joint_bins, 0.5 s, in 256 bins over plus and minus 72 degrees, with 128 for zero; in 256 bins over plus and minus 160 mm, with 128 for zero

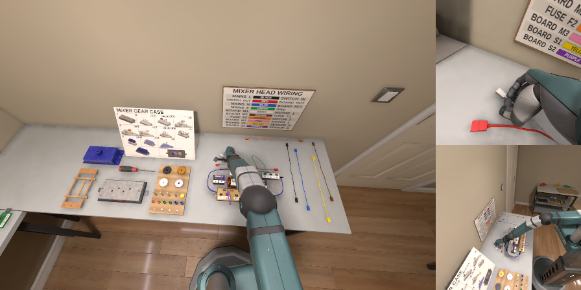R joints -88 89 52 -3 30, 56 725 -6, -29 14 -95, 43 90 0, 0, tips 18 38 104, 19 56 105, 6 43 72. Torso joints 813. Base. Head 82 58. Camera -50 242 930, 7 52 -85, 99 -14 0

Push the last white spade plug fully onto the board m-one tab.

128 128 128 128 128 19 127 118 133 126 135 132 128 128 129 128 128 128 128 128 128
